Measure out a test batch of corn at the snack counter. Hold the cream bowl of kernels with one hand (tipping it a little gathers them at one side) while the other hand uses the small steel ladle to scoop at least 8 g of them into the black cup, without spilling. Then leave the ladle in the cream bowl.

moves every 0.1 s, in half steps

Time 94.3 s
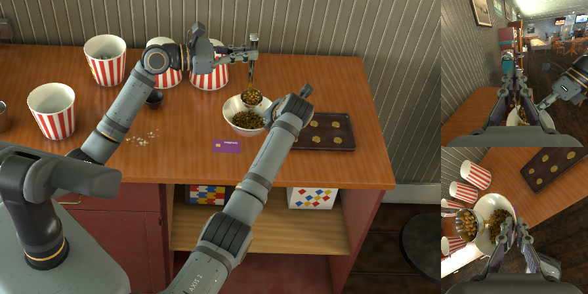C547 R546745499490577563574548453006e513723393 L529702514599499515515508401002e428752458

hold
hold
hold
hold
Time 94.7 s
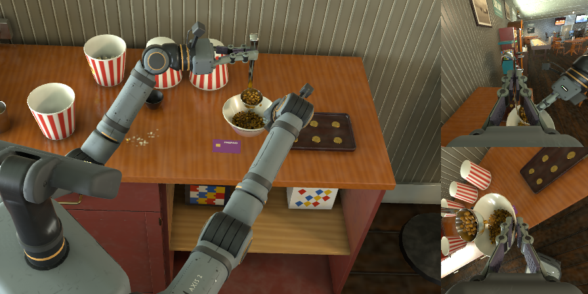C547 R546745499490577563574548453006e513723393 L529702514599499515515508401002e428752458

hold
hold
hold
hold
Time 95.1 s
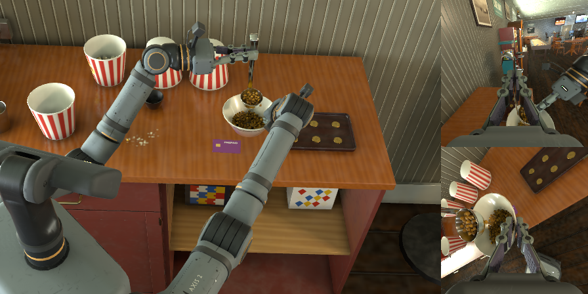C547 R546745499490577563574548453006e513723393 L529702514599499515515508401002e428752458

hold
hold
hold
hold
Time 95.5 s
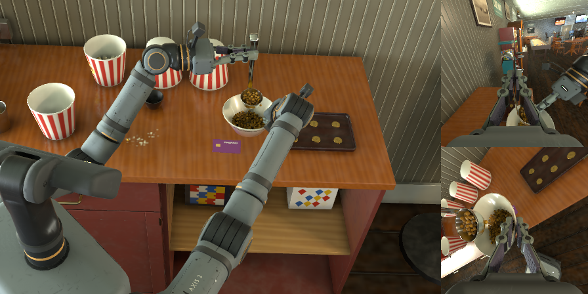C547 R546745499490577563574548453006e513723393 L529702514599499515515508401002e428752458

hold
hold
hold
hold
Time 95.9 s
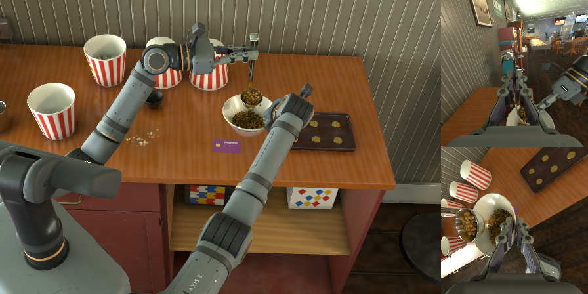C547 R546745499490577563574548453006e513723393 L529702514599499515515508401002e428752458

hold
hold
hold
hold
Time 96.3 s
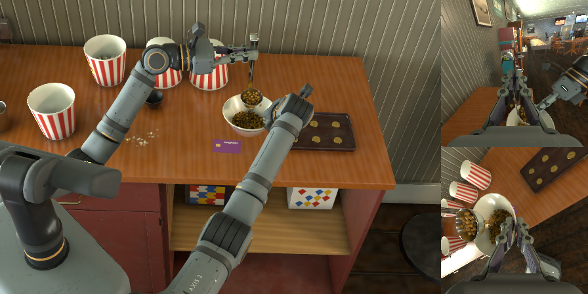C547 R546745499490577563574548453006e513723393 L529702514599499515515508401002e428752458

L475492516502498500500
L450488538502496500500
L431486555
L424488559500496500500
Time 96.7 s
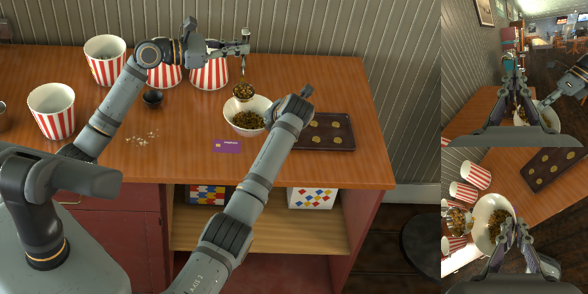C547 R546745499490577563574548453006e513723393 L522701520599500517517508402002e422750462

L424494559500494500500
L424500559500492502500
L427506556502490502500
L427514554502490502500
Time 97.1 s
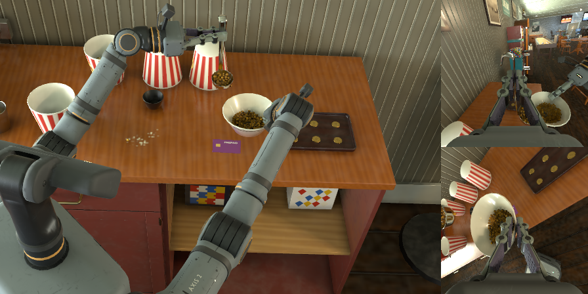C547 R546745499490577563574548453006e513723393 L509701531598501521520508402002e410746467

L428522550502490502500
L430528548500490502500
L433536545500490502500
L436542541500488502500
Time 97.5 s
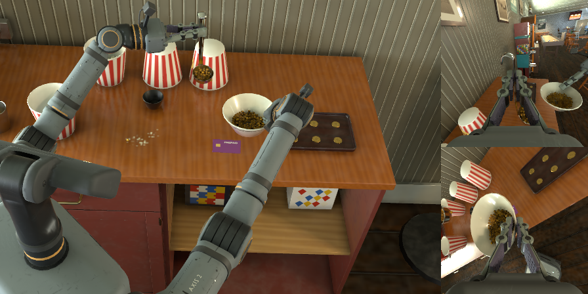C547 R546745499490577563574548453006e513723393 L497705540597502526525509404002e398744468

L438550540502486502500
L440556538501486504500
L442560538501486504500
L445564537501486504500
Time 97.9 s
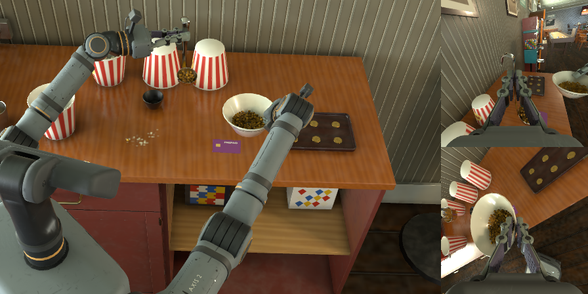C547 R546745499490577563574548453006e513723393 L486715548594504533533510406002e388743466

L447568537501486504500
L448568539499486504500
L448568541500486502500
L447568543500484502500
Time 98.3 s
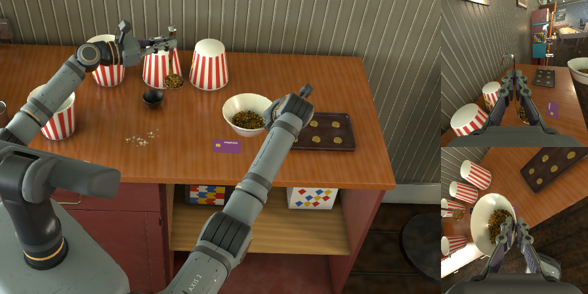C547 R546745499490577563574548453006e513723393 L476729557591506542541511410002e383744464

L447568545501484504500
L447564547501484504500
L448560550501484504500
L448556554501484504500
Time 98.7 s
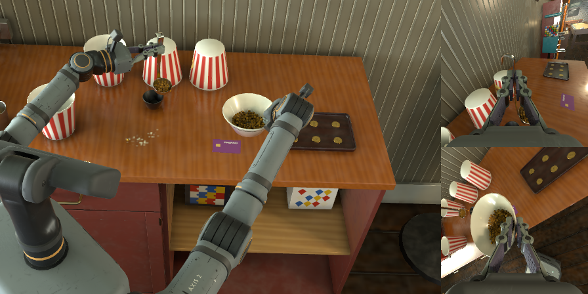C547 R546745499490577563574548453006e513723393 L468741565587507549548512413002e383745463

L449550556501486504500
L449546556499486504500
L452540554500486502500
L454534551500488502500
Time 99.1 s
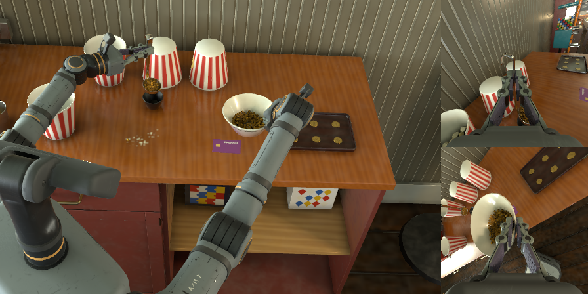C547 R546745499490577563574548453006e513723393 L458750576582509556555513418002e388745466

L470520533500492502500
hold
hold
hold
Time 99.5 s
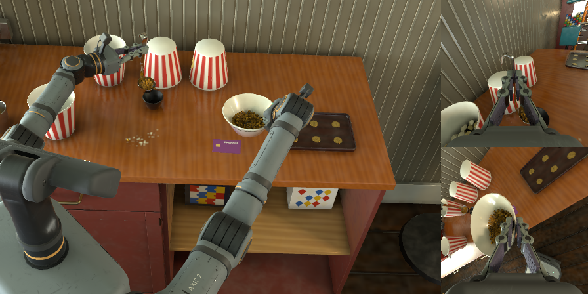C547 R546745499490577563574548453006e513723393 L454755582579510560559514420002e392743468

hold
hold
hold
hold
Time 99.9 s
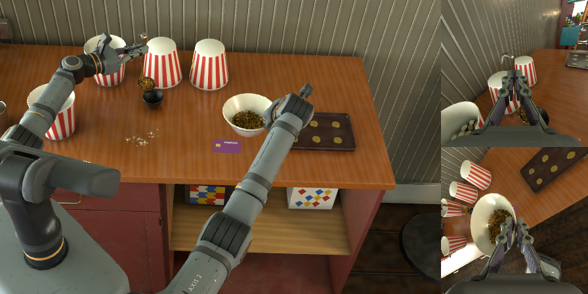C547 R546745499490577563574548453006e513723393 L454755582579510560559514420002e392743468

hold
hold
hold
hold
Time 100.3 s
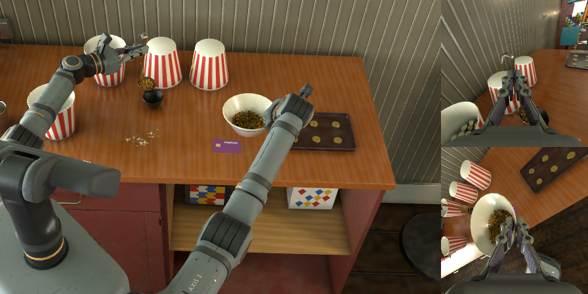C547 R546745499490577563574548453006e513723393 L454755582579510560559514420002e392743468

hold
hold
hold
hold
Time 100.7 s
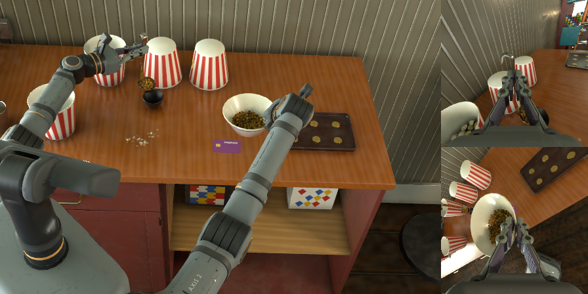C547 R546745499490577563574548453006e513723393 L454755582579510560559514420002e392743468

hold
hold
hold
hold
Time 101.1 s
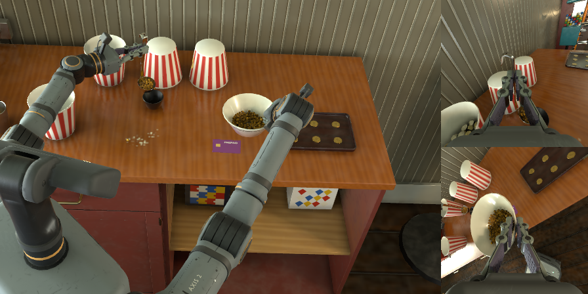C547 R546745499490577563574548453006e513723393 L454755582579510560559514420002e392743468

hold
hold
hold
hold
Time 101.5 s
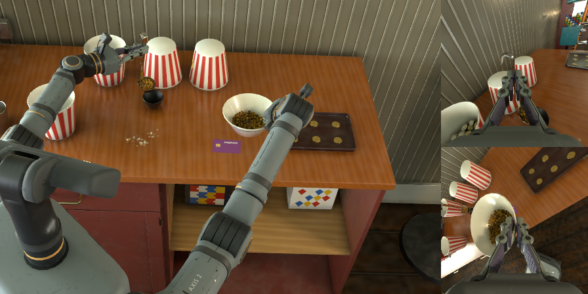C547 R546745499490577563574548453006e513723393 L454755582579510560559514420002e392743468

hold
hold
hold
hold
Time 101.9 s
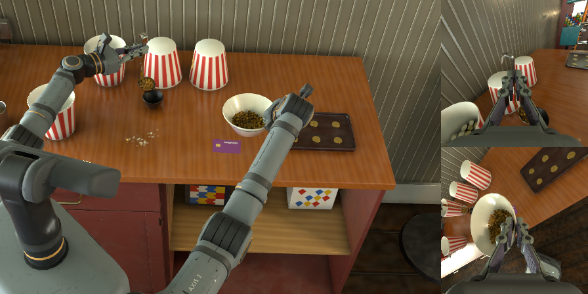C547 R546745499490577563574548453006e513723393 L454755582579510560559514420002e392743468

hold
hold
hold
hold
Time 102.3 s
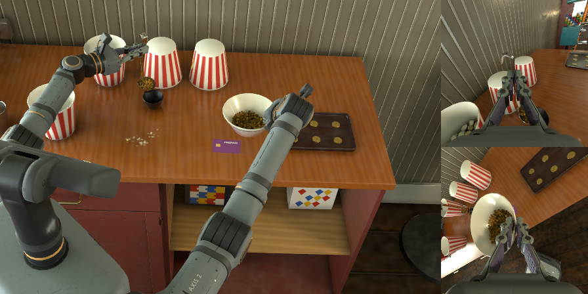C547 R546745499490577563574548453006e513723393 L454755582579510560559514420002e392743468

hold
hold
hold
hold
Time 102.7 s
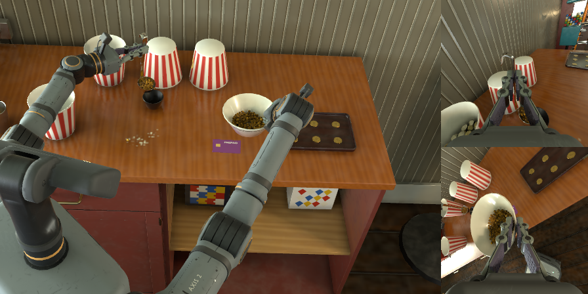C547 R546745499490577563574548453006e513723393 L454755582579510560559514420002e392743468

hold
hold
hold
hold
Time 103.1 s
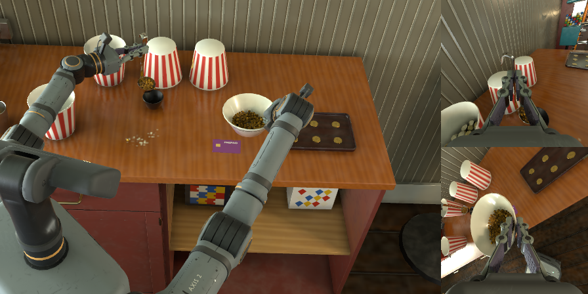C547 R546745499490577563574548453006e513723393 L454755582579510560559514420002e392743468

hold
hold
hold
hold
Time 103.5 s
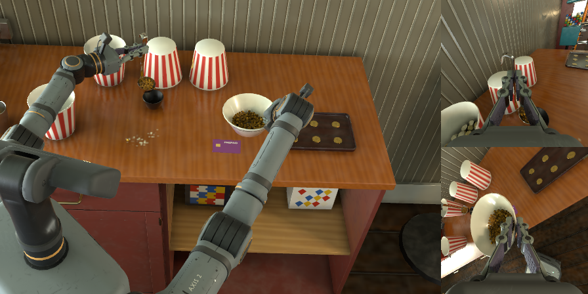C547 R546745499490577563574548453006e513723393 L454755582579510560559514420002e392743468

hold
hold
hold
hold
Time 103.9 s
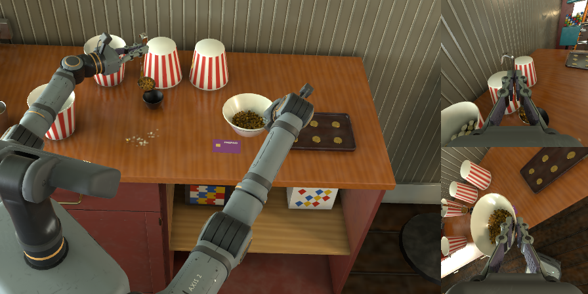C547 R546745499490577563574548453006e513723393 L454755582579510560559514420002e392743468

hold
hold
hold
hold
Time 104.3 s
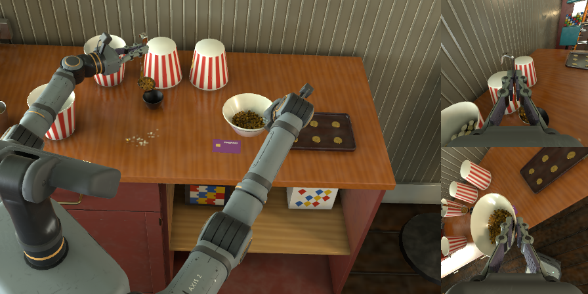C547 R546745499490577563574548453006e513723393 L454755582579510560559514420002e392743468

L516492479515498519500
L535490464528498538500
L554492451537498551500
L558496450539500554500
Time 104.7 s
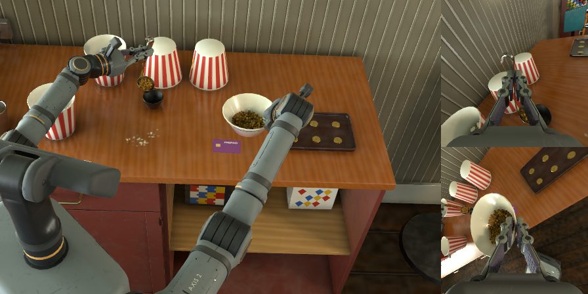C547 R546745499490577562574548453006e513723393 L459754578576516563555535424002e388746465

L560506452539502554500
L559514454537502553500
L556522457535500551500
L552528459535500551500
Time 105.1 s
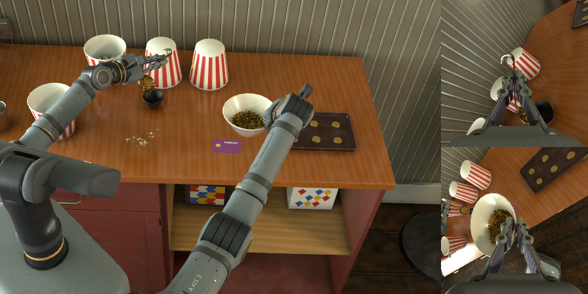C547 R546745499490577563574548453006e513723393 L470757571569526567538567436002e390751461

L548534462534500549500
L545538463534500547500
L541542467531500544500
L536544470529500544500
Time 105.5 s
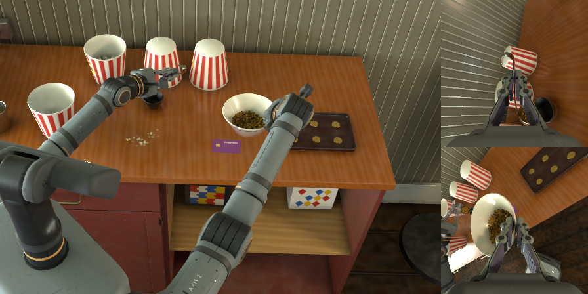C547 R546745499490577563574548453006e513723393 L478764565561530573515587452002e397758456

L531544473527500541500
L527542476527500540500
L524544478526500537500
L522544480526500535500
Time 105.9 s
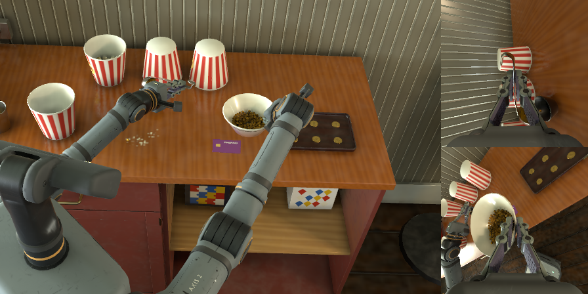C547 R546745499490577563574548453006e513723393 L484773561553532579492594468002e404764451

L520546481526500535500
L517544483526500537500
L515542484524500535500
L513540486523500533500
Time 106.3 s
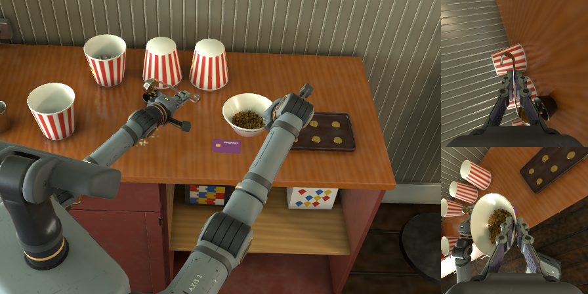C547 R546745499490577563574548453006e513723393 L487782559546530584470594483002e410767446

L510536490519500528500
L508530491518500526500
L503518492
hold
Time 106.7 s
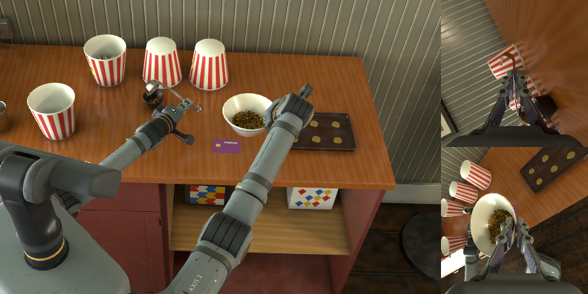C547 R546745499490577563574548453006e513723393 L489788558542528586457590492002e414769443

L499498496502498502500
hold
hold
hold
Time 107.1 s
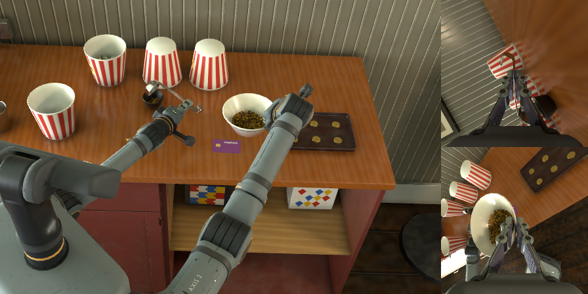C547 R546745499490577563574548453006e513723393 L489789558541528587455589493002e415769443

hold
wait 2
L496494497
hold
hold
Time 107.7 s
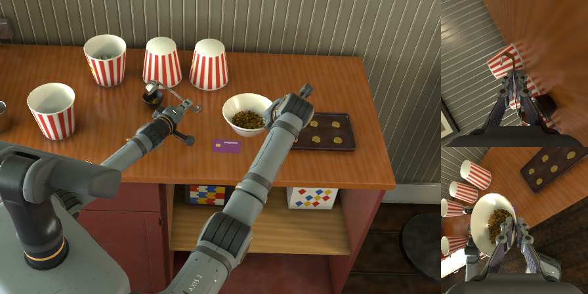C547 R546745499490577563574548453006e513723393 L488788558541528587455589493002e415769443

hold
L498474498499500496500
L496448497494500491500
L494408499487502481500
R497492491 L493384495484502477500
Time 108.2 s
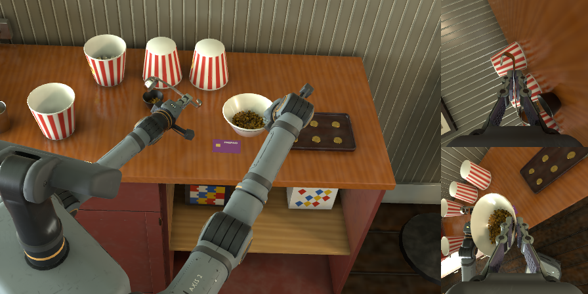C547 R546745499490577563574548453006e513723393 L488784558541528586458590490002e413768445

R499480486 L501390470485508479500
R500468478502498500500 L513416441491514484500
R503460470504496501500 L521436416494522489500
R504462468504496501500 L525436405496524491500
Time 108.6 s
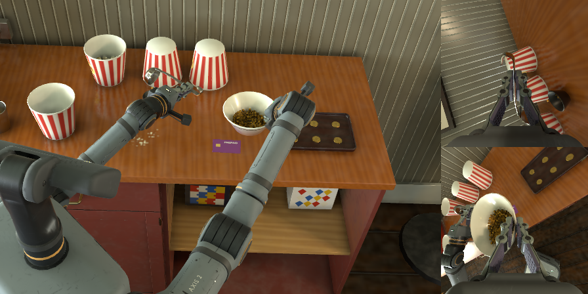C547 R546741496490577563575548454006e513724393 L489765550551530581469594484002e406768446

R508468469504496501500 L527432397496528489500
R508474469504496501500 L527430395496532489500
R512484470504496501500 L527430393494534487500
R512492470506496499500 L528428391494534487500
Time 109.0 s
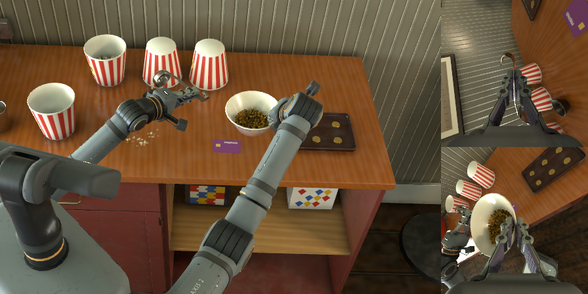C547 R547737491488576564576548457006e514727392 L494753532566528569473595487002e398768444

R513502472506494499500 L526428389492536486500
R514510470506494499500 L527428387492540486500
R512520470506494501500 L527430385493542484500
R510526469506494501500 L527434385493544484500
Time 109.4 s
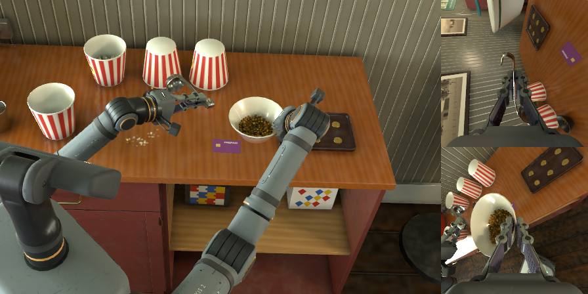C547 R550739487487574566578549461006e515733389 L499741513582525551479597487002e390765446

R508532469506494499500 L525438385491544484500
R508536469506492499500 L527444385491544484500
R502540468506492499500 L527450385491542484500
R498538465506492501500 L529456383493542484500
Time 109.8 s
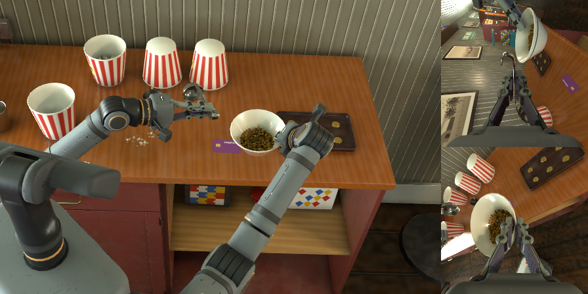C547 R551746482484572568580549466006e515740385 L504732493595518527485598486002e387763448

R495538462506494501500 L529464383493540484500
R489534461506494501500 L531470384493540484500
R483532460506492501500 L531480386493538484500
R479526460506492499500 L532486388493538484500
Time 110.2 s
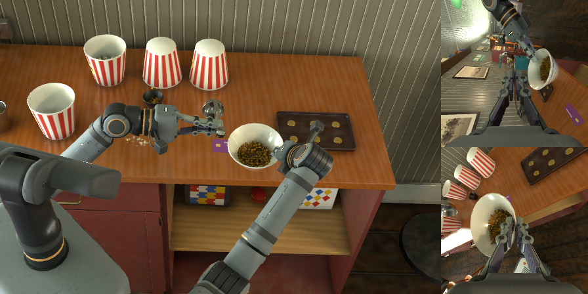C547 R550752477482570569581550471006e513749380 L509727475599511506490598485002e395770441

R475520457506492499500 L532494390492536486500
R471514458506494501500 L534498392494534487500
R469508458506494501500 L533504398494532487500
R470506462504494501500 L529506408494530489500
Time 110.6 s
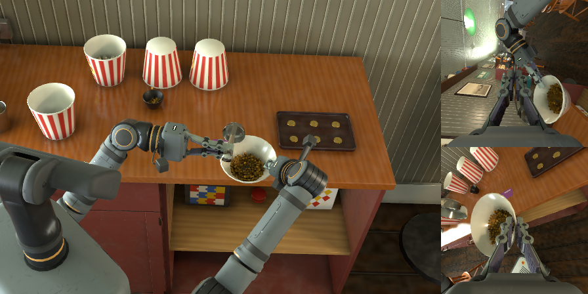C547 R545757469480567571583550476006e508757375 L516727454598501482496598482002e410777424

R480500474 L519504438497522493500
R488498488 L510500469
L501498492500504500500
hold
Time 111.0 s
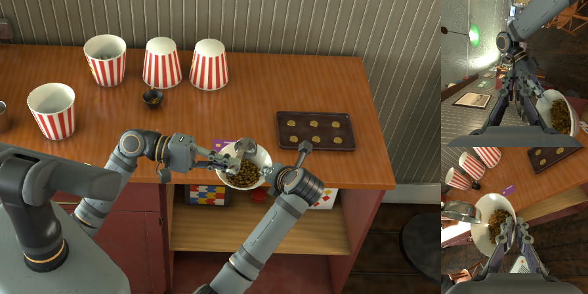C547 R543757466479567571584550478006e506759374 L518727446596498473497598481002e417778417

hold
hold
L499498496
L499500496
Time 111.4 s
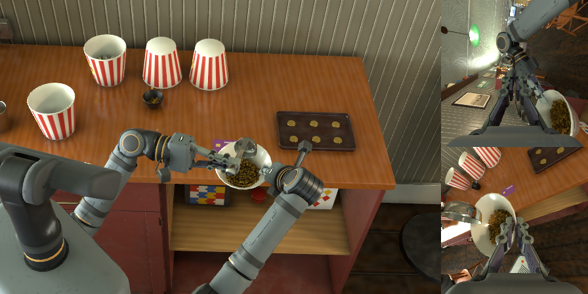C547 R543757466479567571584550478006e506759374 L518727446596498473497598480002e417778417

R500496498 L500502498
hold
L498500498
hold
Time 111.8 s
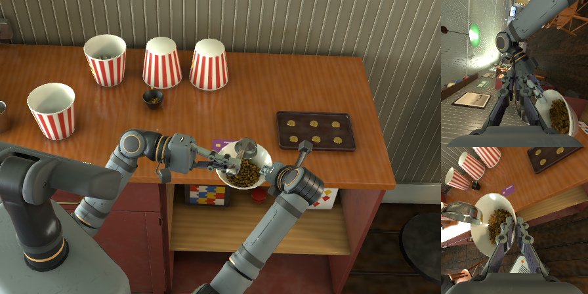C547 R543757466479567571584550478006e506759374 L518728446596498473497598480002e417778416

hold
L496526497516500491500
L496556499531498483500
L498578502540498481500
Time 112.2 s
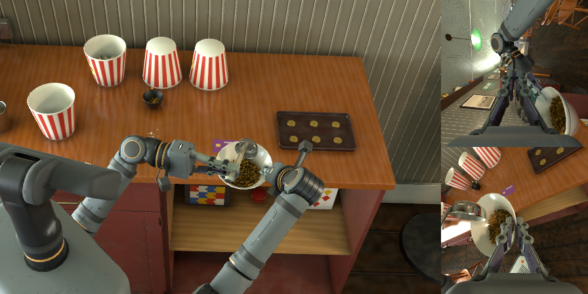C547 R543757466479567571584550478006e506759374 L518732446596496473501599489002e414779414

R496494497 L498578502539498485500
L500570500532500492500
L500562500525500494500
L498550498517500497500
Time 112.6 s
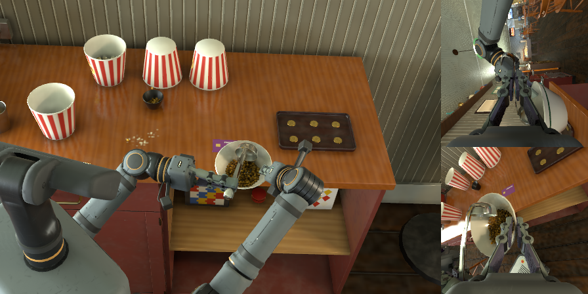C547 R543757466479567571584550478006e506759374 L518747447596494472509599511002e410780410

R498496498500500502500 L497542495511500498500
R498496498497500504500 L497534493504500501500
R498496498493500505500 L497524493496500501500
R500496500481500507500 L499504496481500507500
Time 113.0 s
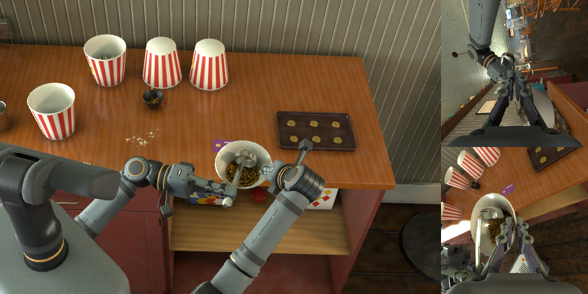C547 R543757466478569569583550476006e507758375 L518753447596495472509599511002e408780408

R501496504470500511500 L498486498463500512500
R501494506463500512500 L498468498455500514500
R501494504465500514500 L498458498455500514500
R502492502467500512500 L497452495457500513500
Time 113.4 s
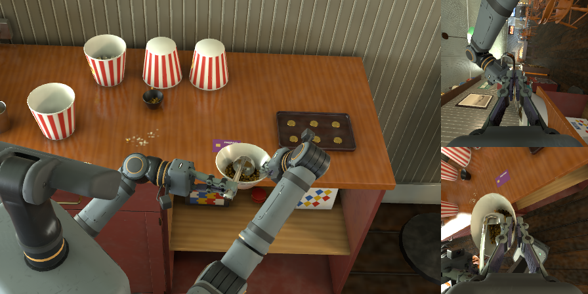C547 R543757468472581552580549466006e512749381 L518748447596496474500599485002e409780408

R502492502467502512500 L499450496457500513500
R501494504467502512500 L500446500455500512500
R501496504465500512500 L501444506453500514500
R501496504470500511500 L502444513453500514500
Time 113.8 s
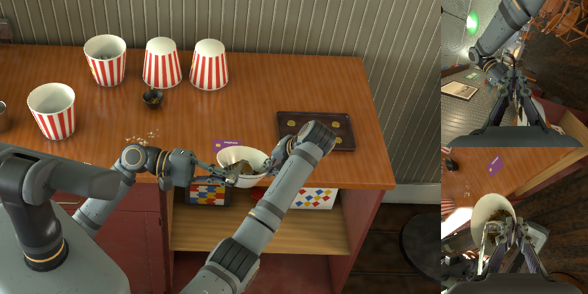C547 R544757469466588532577546455006e517735387 L518739448597497475492590457002e411780411

R502496502474500510500 L503448517455500512500
R500494498484502507500 L506454521457500513500
R499494496491502504500 L508462526459500511500
L510466532461500511500
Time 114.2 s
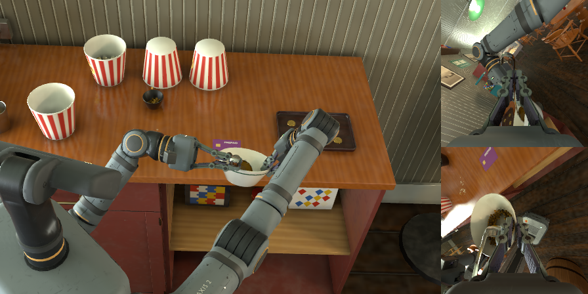C547 R544757470463590524575544450006e520723390 L520732452597498475486577438002e414778419

L510470536461500511500
R497496495504500501500 L510472534465500512500
R497496495508500499500 L507476528470500509500
R497496491513500496500 L505480517479500506500
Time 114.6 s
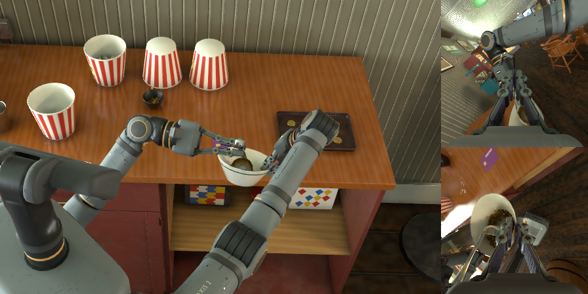C547 R544757470464590526575544451006e520724389 L522727459597499475480559421002e417775429

R498494489519500495500 L502482511483500505500
R496494489526500492500 L501484506
R494494489530500493500 L501488504494498501500
R494496489532500492500 L500488500
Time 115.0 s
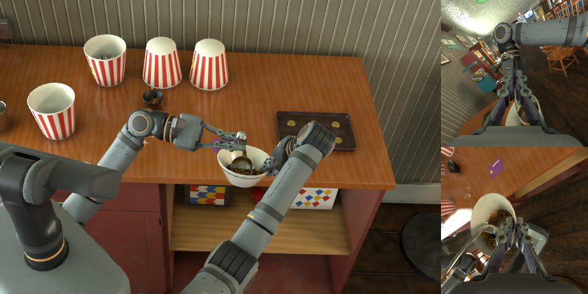C547 R544757469469586540577547458006e516737386 L522725461597499475479553418002e417774432

R494496489534500492500 L500486498498498500500
R496498489532500492500 L500480500
R498496489528500493500 L501476504498500502500
R497496491521498496500 L503468515493500503500
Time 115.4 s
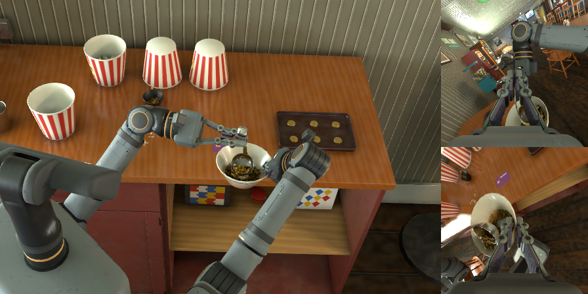C547 R543757467474579556580550467006e512749381 L523722461597500476479551417002e419773433

R497496493515498497500 L507458528487500504500
L517446554470500509500
L522440571457500513500
L516454558463498512500
